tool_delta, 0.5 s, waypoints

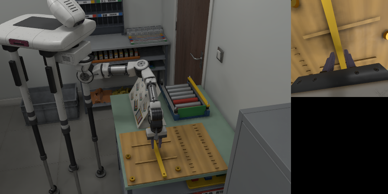R 42 1114 1213, 0 100 0, -98 0 -18, 30. Base. Camera 1169, -1 54 84, 100 2 0

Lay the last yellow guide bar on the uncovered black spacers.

R500499523 B500500500
